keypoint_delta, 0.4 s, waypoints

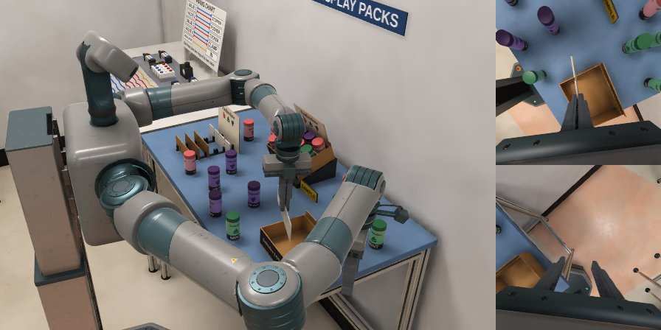R 234 828 841, 0 100 0, -34 0 -94, 66. L 105 868 1174, -1 100 0, 99 1 12, 2. Base. Camera 1025, 0 53 85, 100 0 0

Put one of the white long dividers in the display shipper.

R500500500 L522529447498500499507500501 B500500500
